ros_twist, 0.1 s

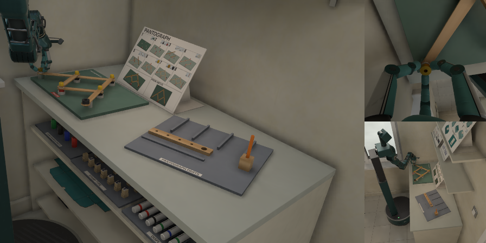R 471 330 843, 0 0 -100, -87 -49 0, 26, tips 0 -20 152, 18 11 152, -19 11 153. Base. Camera -629 -916 1393, 82 38 -43, 47 -88 12

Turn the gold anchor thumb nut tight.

twist: {linear: {x: -0.001, y: -0.005, z: 0.002}, angular: {x: 0.00, y: -0.02, z: -0.12}}
gripper: {position: 0.020}
thumb: {thumb_x: 0.000, thumb_y: 0.019, thumb_z: 0.010}
index: {index_x: -0.010, index_y: -0.006, index_z: 0.010}
middle: {middle_x: -0.041, middle_y: 0.015, middle_z: 0.003}
cmd_vel: {linear: {x: 0.000, y: 0.000}, angular: {z: 0.00}}
